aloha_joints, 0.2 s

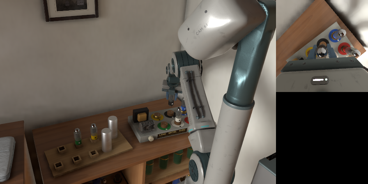R joints 19 51 -12 75 6 35 12, 682 -324 156, 26 -23 -94, -66 -75 1, 35. Torso joints 496. Base. Camera -322 501 921, 74 -44 -50, -50 -87 3
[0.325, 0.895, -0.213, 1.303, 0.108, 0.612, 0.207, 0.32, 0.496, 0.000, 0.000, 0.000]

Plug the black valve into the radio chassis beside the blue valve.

[0.336, 0.918, -0.208, 1.294, 0.110, 0.593, 0.200, 0.00, 0.496, 0.000, 0.000, 0.000]
